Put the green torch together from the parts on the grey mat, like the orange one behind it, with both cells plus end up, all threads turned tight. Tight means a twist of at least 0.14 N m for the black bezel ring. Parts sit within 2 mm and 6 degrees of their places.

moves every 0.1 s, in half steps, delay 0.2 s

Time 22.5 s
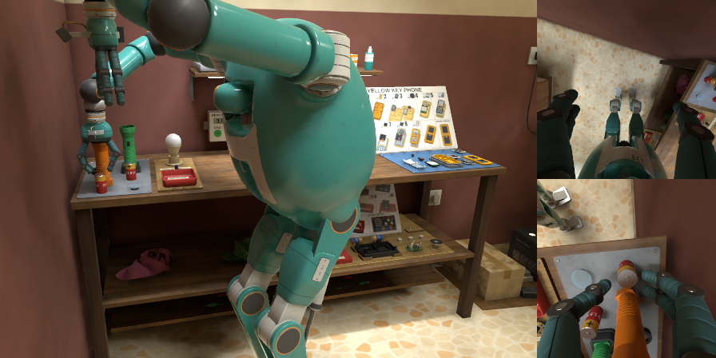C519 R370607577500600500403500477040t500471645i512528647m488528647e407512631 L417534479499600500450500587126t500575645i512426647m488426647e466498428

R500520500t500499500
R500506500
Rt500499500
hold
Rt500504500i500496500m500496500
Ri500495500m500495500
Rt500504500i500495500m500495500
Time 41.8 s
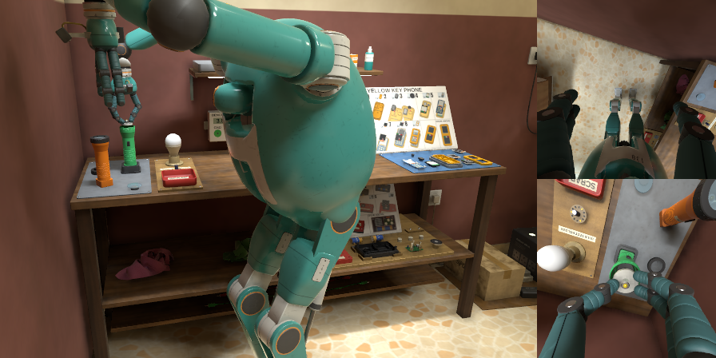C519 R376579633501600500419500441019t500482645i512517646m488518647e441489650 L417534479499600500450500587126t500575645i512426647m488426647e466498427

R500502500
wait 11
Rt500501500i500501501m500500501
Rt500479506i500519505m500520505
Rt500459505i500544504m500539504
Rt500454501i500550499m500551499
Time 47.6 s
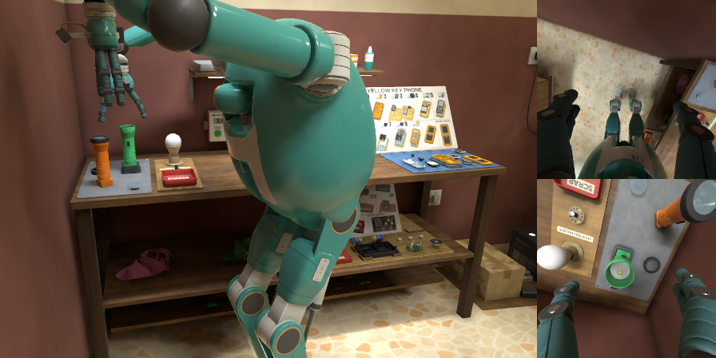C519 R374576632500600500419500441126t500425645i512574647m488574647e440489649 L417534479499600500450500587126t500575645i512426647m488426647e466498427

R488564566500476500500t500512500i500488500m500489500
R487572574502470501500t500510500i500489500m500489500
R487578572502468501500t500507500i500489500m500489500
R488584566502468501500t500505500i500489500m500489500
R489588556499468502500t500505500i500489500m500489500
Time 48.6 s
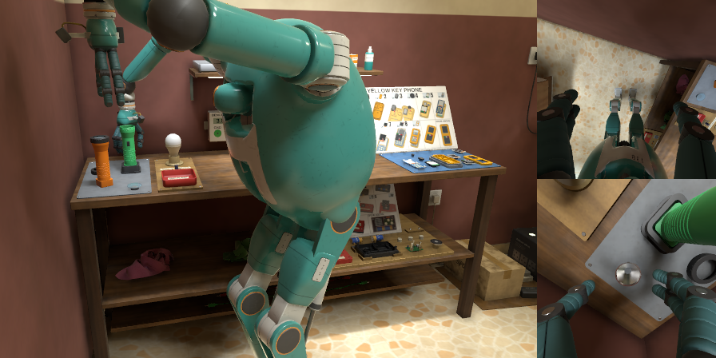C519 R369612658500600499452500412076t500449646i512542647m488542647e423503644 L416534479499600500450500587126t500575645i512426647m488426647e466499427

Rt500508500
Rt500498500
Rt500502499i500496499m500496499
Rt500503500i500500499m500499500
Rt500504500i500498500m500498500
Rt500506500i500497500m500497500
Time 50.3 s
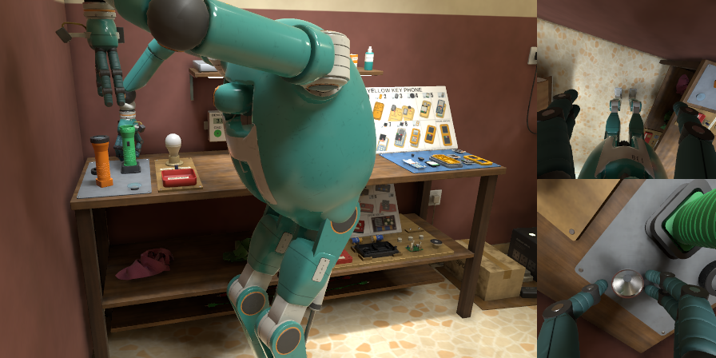C519 R368619658500600500453500412051t500465646i512533647m488533647e419508642 L417534479499600500450500587126t500575645i512426647m488426647e466498427

Rt500502500i500499500m500499500
Rt500504499i500497499m500497499
Rt500505499i500497499m500496499
R500496500
R500472500500496500500i500497500
R500442500500492500500
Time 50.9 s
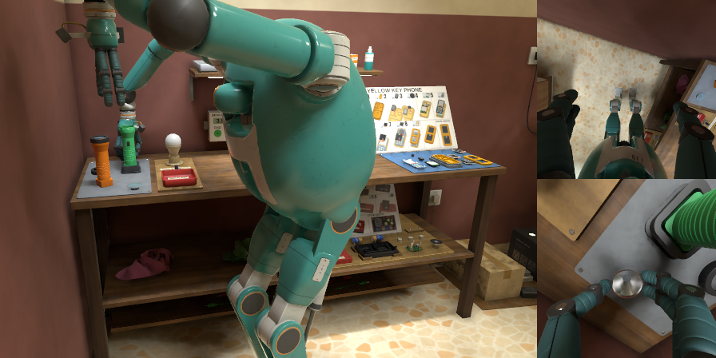C519 R368619658500600500453500412040t500471645i512528646m488528646e419508642 L417534479499600500450500587126t500575645i512426647m488426647e466498427

R499418502500488500500
R500404500500486500500t500504499
R501400496500484500500
R504400489498484499500e550466519
R507404477498482499500
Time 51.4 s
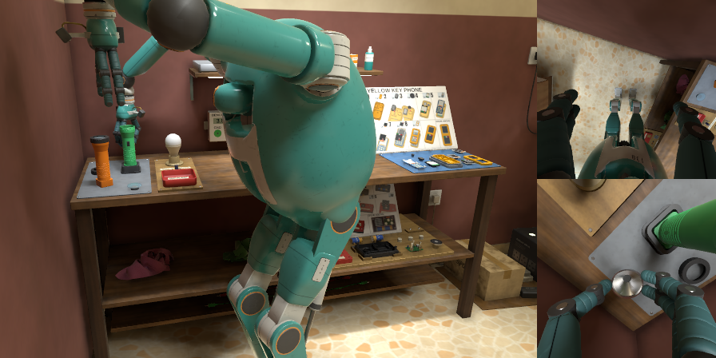C519 R368602658499600500461499408039t500471645i512527646m488528646e427499646 L417534479499600500450500587126t500575645i512426647m488426647e466498427

R512410464500482500500
R518422447501484498500
R522438431500484500500
R524462421500484500500
R525484424498486499500
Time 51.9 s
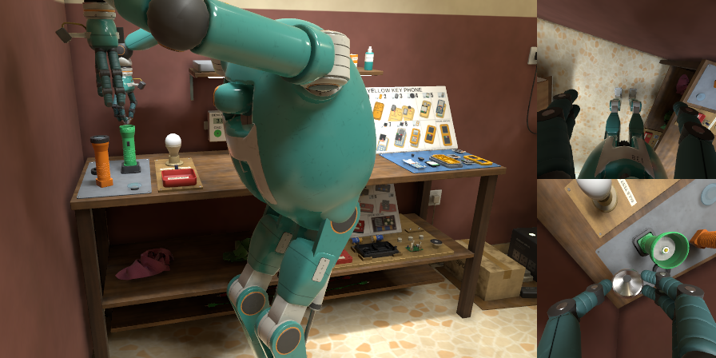C519 R371577649500600499476499403039t500472645i512528646m488528646e440491650 L417534479499600500450500587126t500575645i512426647m488426647e466498428

R516510448498492499500
R507526475498496499500
R504524491
hold
R500502500
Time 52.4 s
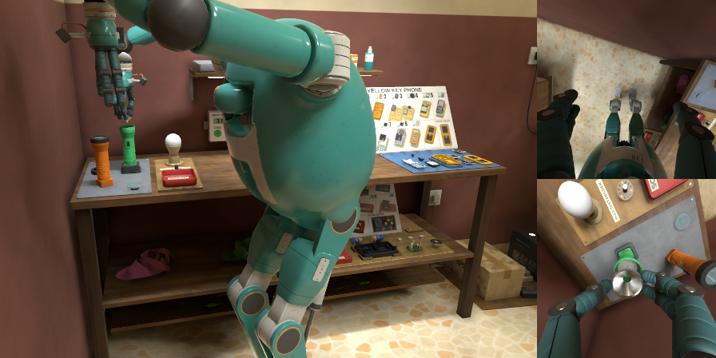C519 R376575634500600499486499401039t500472645i512528646m488528646e443489650 L417534479499600500450500587126t500575645i512426647m488426647e466498428

hold
hold
R500510500
R500520500
R500522500
R500518500
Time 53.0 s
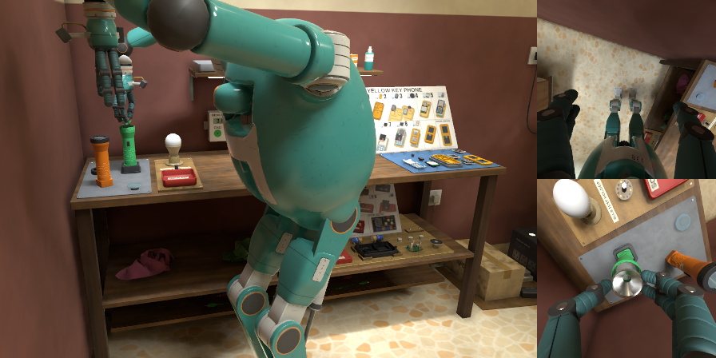C519 R376577634500600499486499401039t500472645i512528646m488528646e442489650 L417534479499600500450500587126t500575645i512426647m488426647e466498427

R500512500
hold
hold
hold
hold
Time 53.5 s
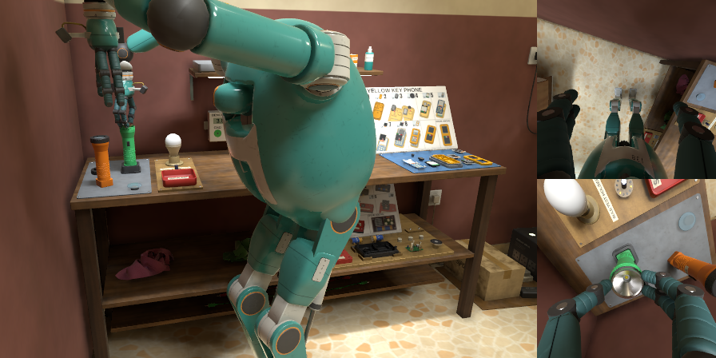C519 R376581634500600499486499401040t500471645i512528647m488528646e441490650 L417534479499600500450500587126t500575645i512426647m488426647e466498427

hold
hold
Rt500502500i500498500m500498500
Rt500499500i500499500m500499500
Rt500498500i500502500m500502500
Rt500497500i500503500m500503500
Ri500504500m500503500
Rt500498500
hold
Rm500501500
Rt500499500
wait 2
R506478485t500496500i500504500m500504500
R512462468
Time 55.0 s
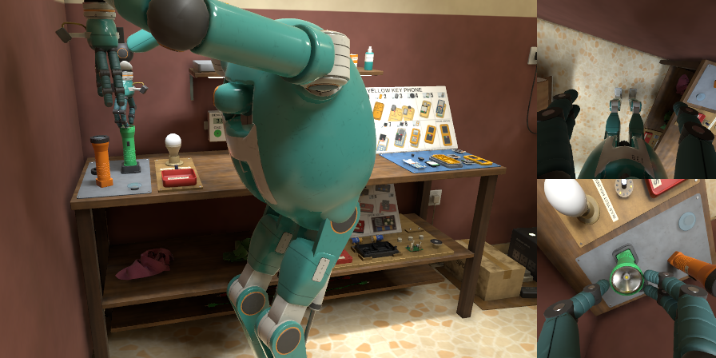C519 R376581634500600499486499401047t500467645i512532647m488532646e441490650 L417534479499600500450500587126t500575645i512426647m488426647e466498427

R520472441i500504500
R530498417t500498500
R533518408500498500500
R533530410500494500500
R532538412498488499500
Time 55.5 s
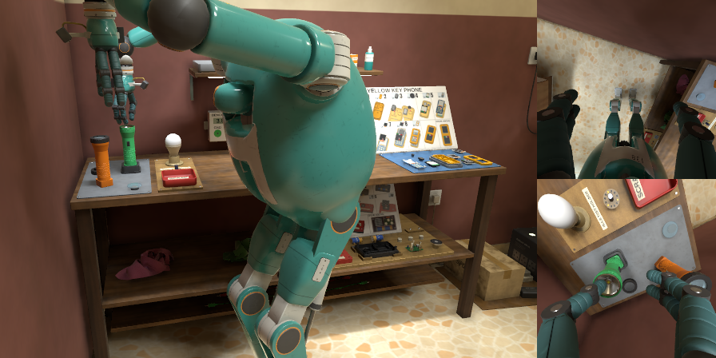C519 R381576622499600499486499401054t500464645i512535647m488535646e443488650 L417534479499600500450500587126t500575645i512426647m488426647e466498428

R531542413498482499500
R528552421500480500500
R527566429500478500500
R522578442498478499500
R516586457498480499500
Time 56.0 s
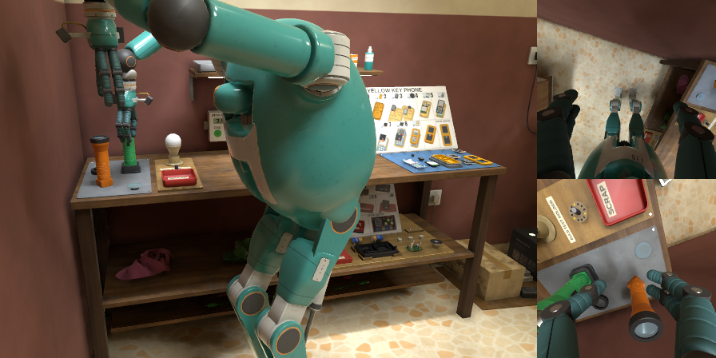C519 R389587598499600499499499400055t500463645i512536647m488535646e432492647 L417534479499600500450500587126t500575645i512426647m488426647e466498428

R510590474500480500500
R506586485500480500500
R503568493500486500500
R501544498
R500522500e490508492
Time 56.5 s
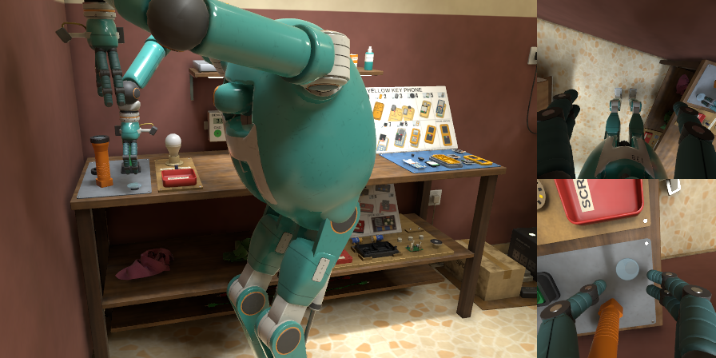C519 R393610588500600499518499402055t500463645i512536647m488535646e418504640 L416534479499600500450500587126t500575645i512426647m488426647e466498428

R499508502e495500492
hold
hold
R498496499
hold
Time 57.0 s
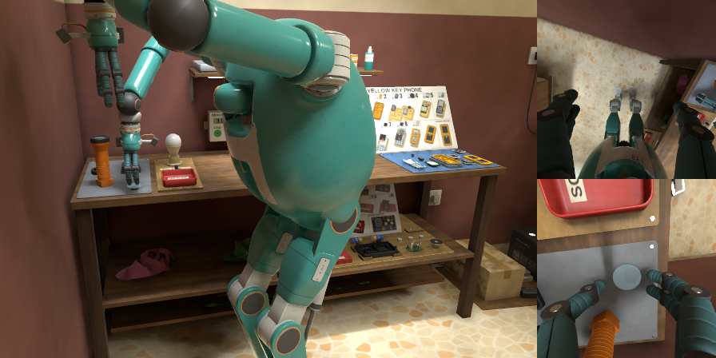C519 R393616588501600499521499402055t500463645i512536647m488535646e415507638 L417534479500600500450500587126t500575645i512426647m488426647e466499427

hold
hold
R500514500
R502526501t500504500i500497500m500497500
R502528501t500502500i500498500m500498500
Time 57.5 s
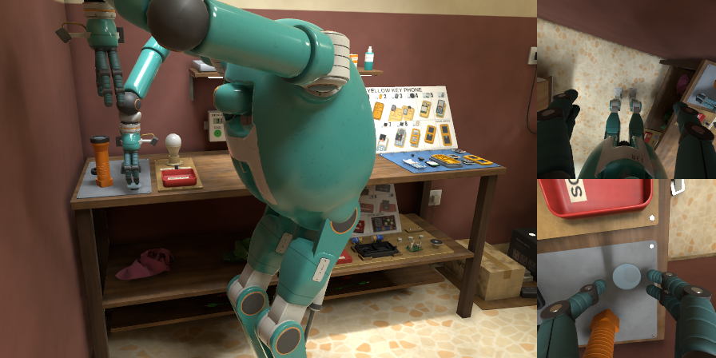C519 R393616588500600499521499402055t500463645i512536647m488535646e415507638 L417534479499600500450500587126t500575645i512426647m488426647e466499427

R500522500t500504500i500497500m500497500
Rt500501500i500499500m500499500
R500502500
Rt500499500
hold
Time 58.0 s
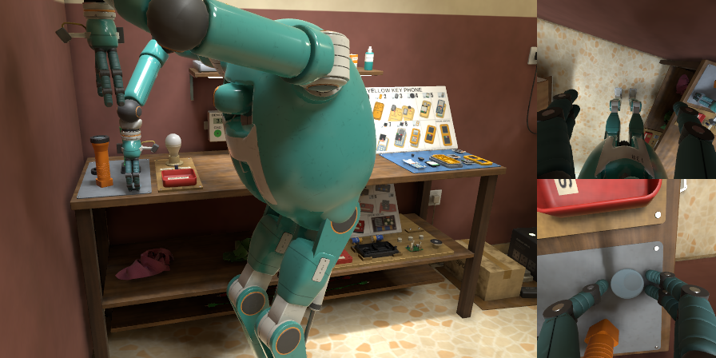C519 R393622588500600499521499402050t500466645i512534647m488533646e413511637 L417534479499600500450500587126t500575645i512426647m488426647e466499427

Rt500504500i500496500m500496500
Rt500505500i500495500m500495500
Rt500505500i500495500
Rt500505500i500495500m500495500
Rt500503500i500498500m500498500
Rt500504499i500498499m500497499
R500496500500498500500i500498499
R500470500500494500500t500505499i500496499m500495499
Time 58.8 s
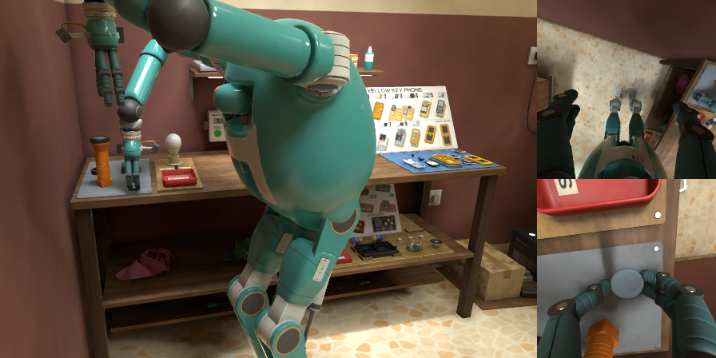C519 R393622588500600499521499402041t500471646i512528647m488529647e413510637 L417534479499600500450500587126t500575645i512426647m488426647e466499427

R499440502500490500500
R497416507500484500500
R495404513500480500500
R490402526500478500500
R484408541500476500500
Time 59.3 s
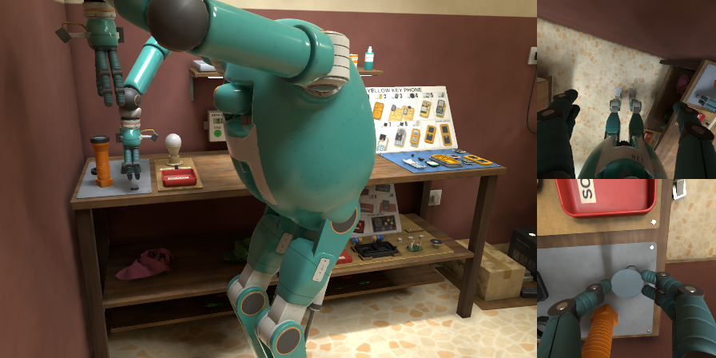C519 R393610589500600499528499404039t500471646i512528646m488528646e418504640 L417534479499600500450500587126t500575645i512426647m488426647e466499427

R478418558502476501500
R473430571502478501500
R469442580501482498500
R467452586501486498500e545486517
R466458590500492500500
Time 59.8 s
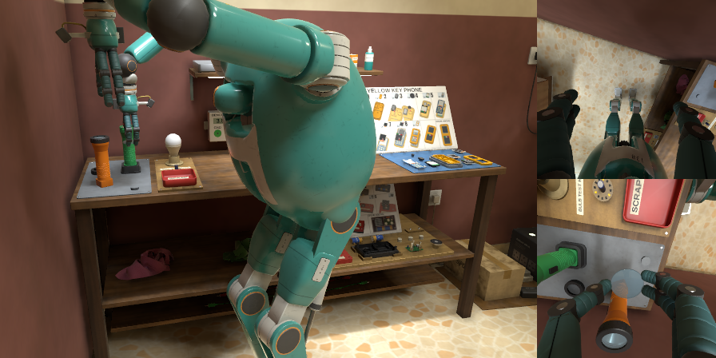C519 R388587601500600499548499412039t500471646i512527646m488528646e434492647 L417534479499600500450500587126t500575645i512426647m488426647e466499427

R465464591
R467476590502498501500
R468488584
R477508560
R488524532
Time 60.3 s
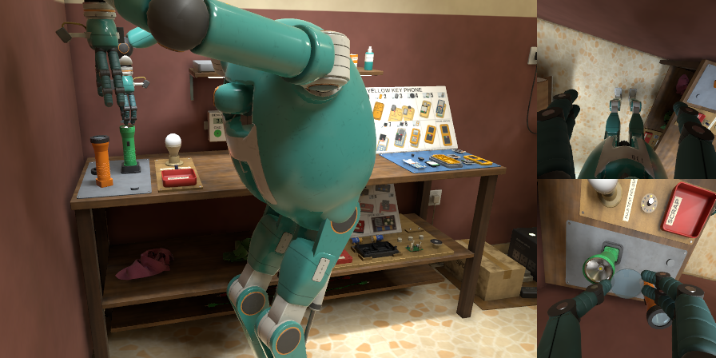C519 R379576625501600498553498415039t500471646i512527646m488528646e443489650 L417534479499600500450500587126t500575645i512426647m488426647e466499427

R495520513
hold
hold
hold
hold
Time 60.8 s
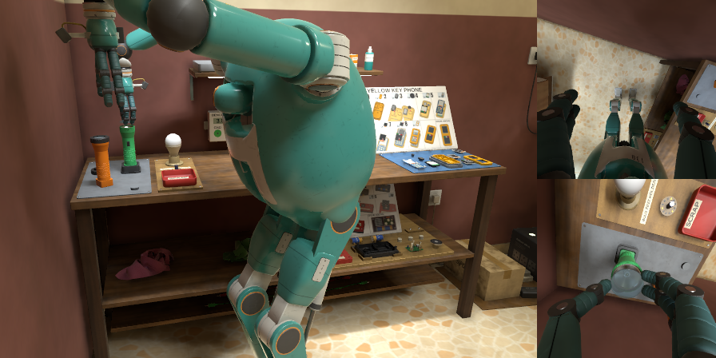C519 R376579634500600499554499416039t500471646i512527646m488528646e441489650 L417534479499600500450500587126t500575645i512426647m488426647e466499427

R500510500
R500516500
R500514500
hold
hold
hold
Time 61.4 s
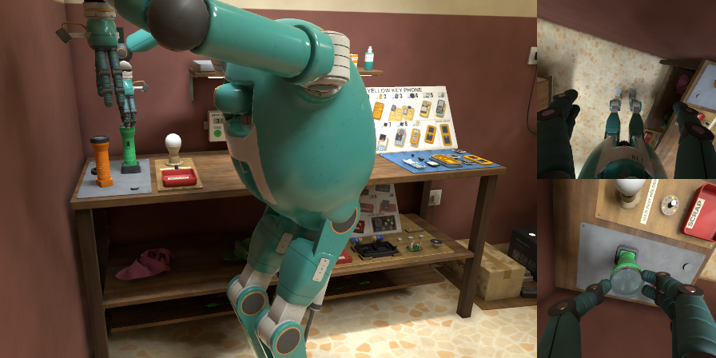C519 R376581634500600499554499416039t500471646i512527646m488528646e440490650 L416534479499600500450500587126t500575645i512426647m488426647e466499427

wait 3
Rt500503500i500499500m500498500
Rt500501500i500499500m500499500
Rt500498500i500502500m500501500
Rt500497500i500503500m500503500
Rt500497500i500503500m500503500
hold
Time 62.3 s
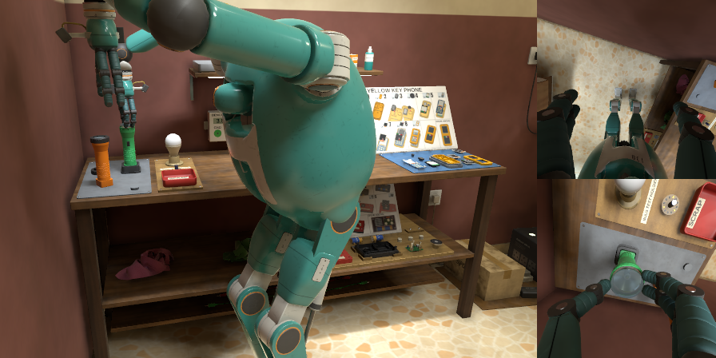C519 R376581634500600499554499416042t500470646i512529646m488529647e440490650 L417534479499600500450500587126t500575645i512426647m488426647e466498427

Ri500502500
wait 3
R484478496t500492500i500508500m500508500
R467462492t500490500i500510500m500511500
R442488484i500509500m500509500
R421528478500498500500
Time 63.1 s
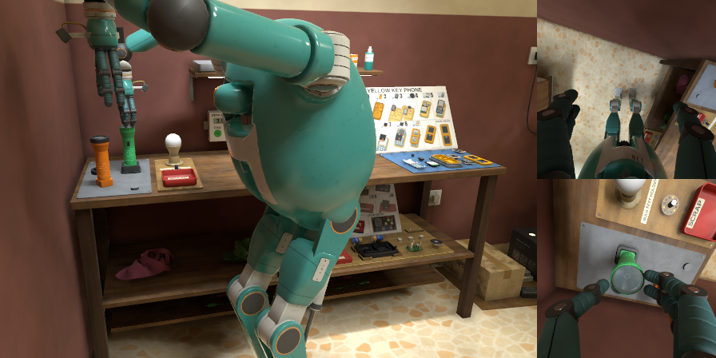C519 R374579634500600499554499416050t500466646i512533646m488533647e440490649 L417534479499600500450500587126t500575645i512426647m488426647e466499427

R417560477502488501500
R428576481502476501500
R447588486502468501500
R463596490501466503500
R477600493501468503500
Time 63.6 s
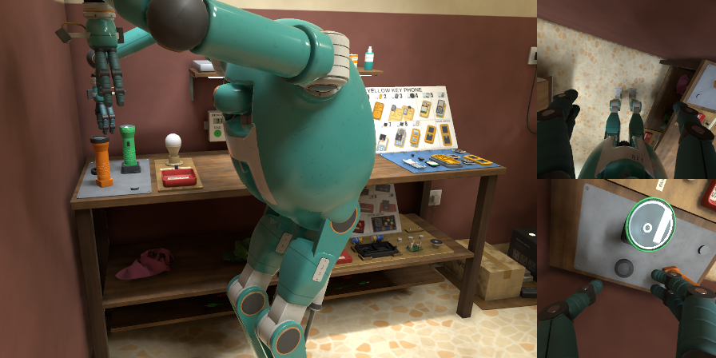C519 R356588629501600499561499421067t500458646i512542646m488541647e422499642 L416534479499600500450500587126t500575645i512426647m488426647e466499427

R486596497501470503500e463544473
R494574500499478502500
R498550499500486500500
R502524501
R502510501
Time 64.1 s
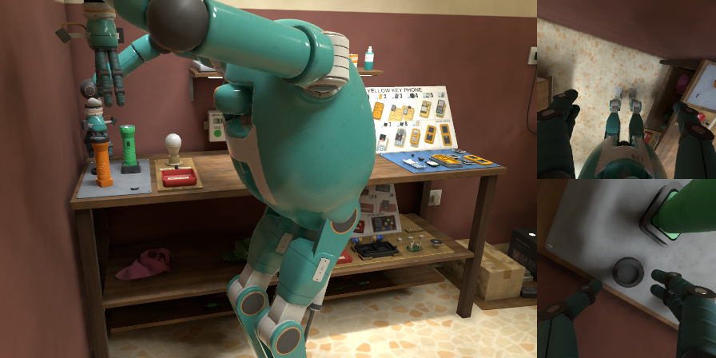C519 R350612627500600500581499441067t500458646i512542646m488541647e410512634 L416534479499600500450500587126t500575645i512426647m488426647e466499427

R500500500501500503500
hold
hold
hold
R499514497
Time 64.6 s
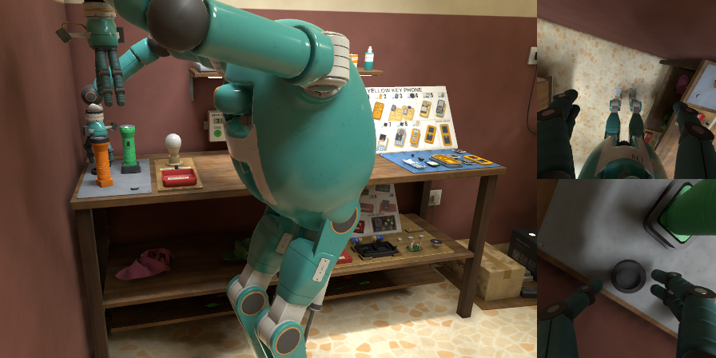C519 R350615627500600500582501443067t500458646i512542646m488541647e410513634 L417534479499600500450500587126t500575645i512426647m488426647e466499427

R500528494t500504499i500497500m500497500
R500532494t500502500i500498500m500498500
R501526498t500504500i500496500m500496500
R500514500t500499500i500499500m500499500
Rt500499500
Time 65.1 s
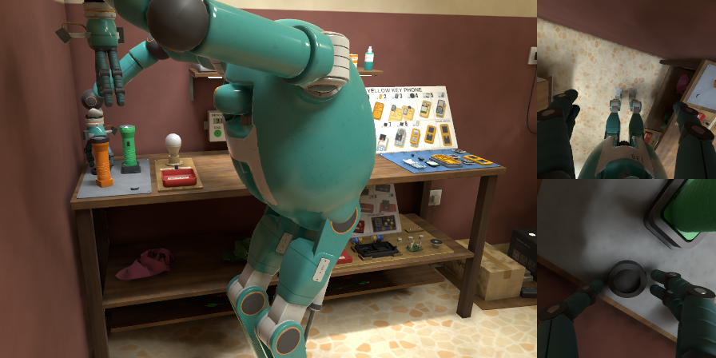C519 R350620626500600500582500443063t500460645i512540646m488540647e408516633 L416534479499600500450500587126t500575645i512426647m488426647e466499427

Rm500501500
hold
Rt500504500i500496500m500496500
Rt500505500i500495500m500495500
Rt500505500m500495500
Rt500505500i500495500m500495500
Rt500501500i500495500m500495500
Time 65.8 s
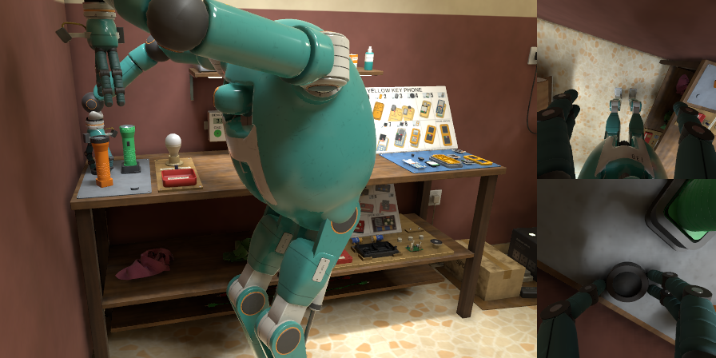C519 R350622626499600500582501443056t500463646i512536647m488536647e408517632 L417534479499600500450500587126t500575645i512426647m488426647e466499427

Ri500499500m500499500
Rt500507498i500497499m500496499
Rt500513498i500493499m500493499
R500496500t500516497i500490498m500489498
R500468500500492500500i500489498
R500436500500482500500t500515497i500488498m500487498
R500412500500472500500
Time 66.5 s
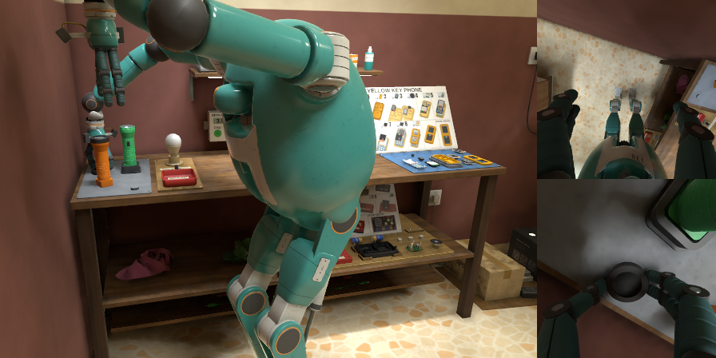C519 R350621626499600500582501443051t500466645i512534646m488534647e408517632 L416534479499600500450500587126t500575645i512426647m488426647e466499427

R500400500500466500500
R504394501500464500500
R509394504500462500500
R521398506501462498500
R535404509501462498500
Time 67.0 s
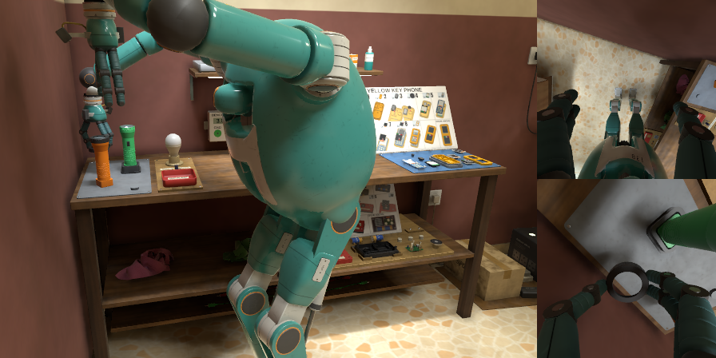C519 R350598626499600500594501466050t500466645i512533646m488534647e415505638 L417534479499600500450500587126t500575645i512426647m488426647e466499427

R553416514500462500500
R568428519500464500500
R581448524500464500500e581468535
R583470523500466500500e580474531
R564500518501478498500
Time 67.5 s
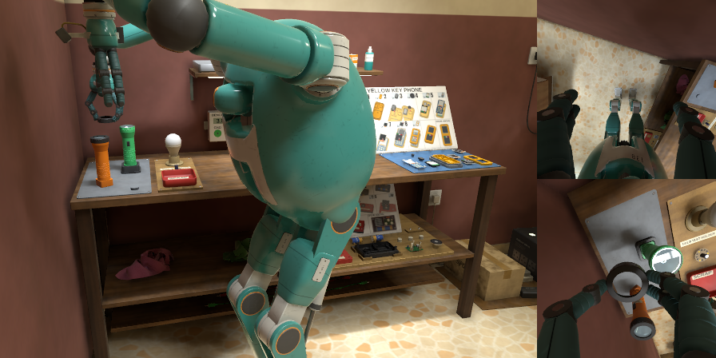C519 R361574630499600500600501501050t500466645i512533646m488534647e431493646 L416534479499600500450500587126t500575645i512426647m488426647e466499427

R536522512501490498500
R514522503
hold
hold
hold
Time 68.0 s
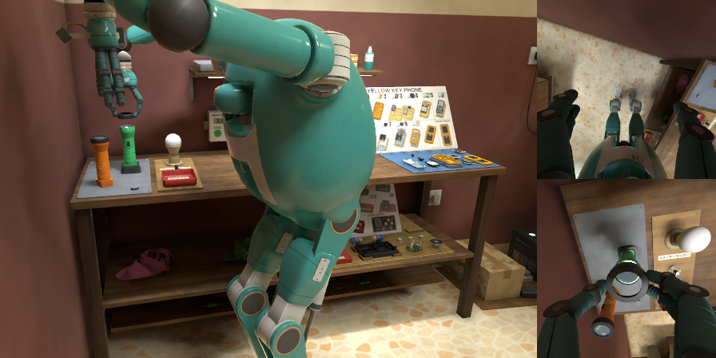C519 R376573633499600500598501519050t500466645i512533646m488534647e443489651 L416534479499600500450500587126t500575645i512426647m488426647e466499427

hold
hold
R500512500
R500524500
R500530500
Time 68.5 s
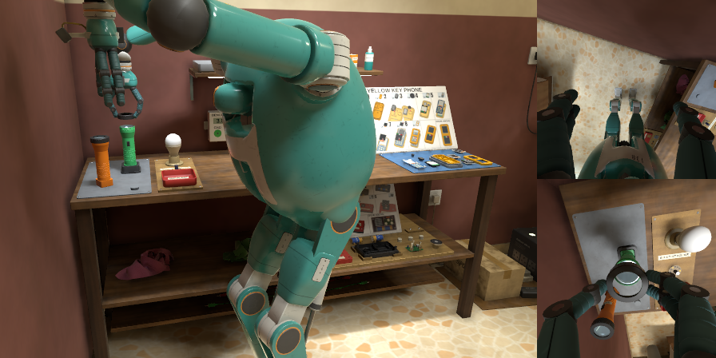C519 R376574633499600500598501519050t500466645i512533646m488534647e443489651 L417534479499600500450500587126t500575645i512426647m488426647e466499427

R500532500
R500530500
R500524500
R502514501500498500500
hold
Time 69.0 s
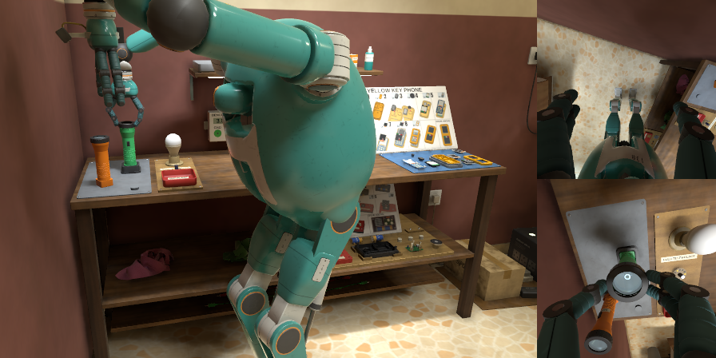C519 R376582633499600500598501519050t500466645i512533646m488534647e441490650 L417534479499600500450500587126t500575645i512426647m488426647e466499427

R500502500500500500500
hold
R499502502500506500500
R499502502500536500500
R500502500498570499500
R500500500498588499500
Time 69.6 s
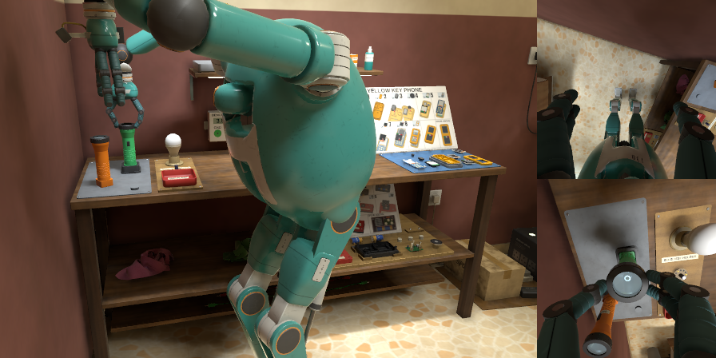C519 R376583633500600500598500518050t500466645i512533646m488533647e440490650 L417534479499600500450500587126t500575645i512426647m488426647e466499427

R502502501500590500500
R500502500500590500500
R500502500500590500500
R500502500497590501500
R500502500497590501500
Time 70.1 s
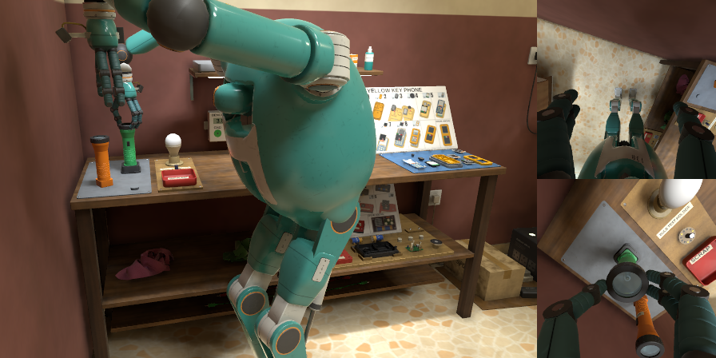C519 R376582633500600500584500446050t500466645i512533646m488533647e439489649 L417534479499600500450500587126t500575645i512426647m488426647e466499427

R500502500498590499500
R501500498501590498500
R501502498500590500500
R500502500498588499500
R500502500498588499500
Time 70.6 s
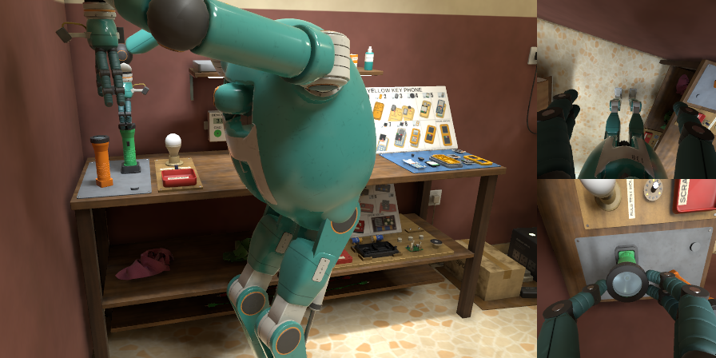C519 R376582633500600501516501401050t500466645i512533646m488533647e439488648 L417534479499600500450500587126t500575645i512426647m488426647e466499427

R500502500498590499500
R500502500498590499500
R498502499498588499500
R499502497499588502500
R498502499499590502500
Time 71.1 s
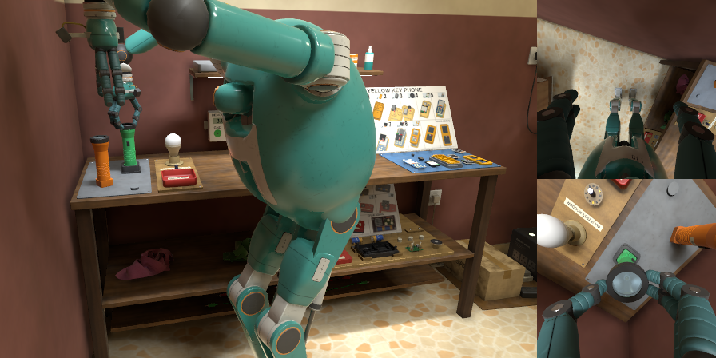C519 R376583634501600501438501422050t500466645i512533646m488533647e438487648 L417534479499600500450500587126t500575645i512426647m488426647e466499427

R500502500498590499500
R498502499498590499500
R498502499497588501500
R498500499497588501500
R498502499500590500500
